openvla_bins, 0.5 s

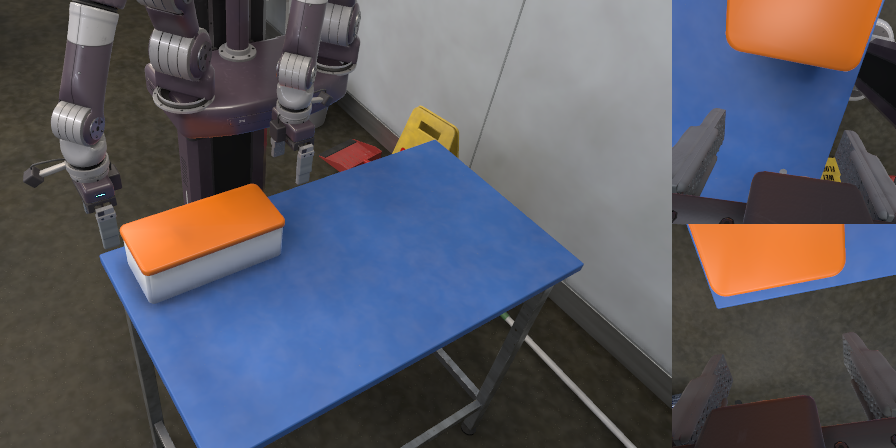R -434 -2 1126, -10 71 69, 55 62 -56, 94. L -99 -129 1308, -11 72 69, -55 -62 56, 94. Base. Camera 1016, 11 -72 -69

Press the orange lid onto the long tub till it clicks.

128 126 124 128 128 128 255 129 125 125 128 128 128 255 128 128 128
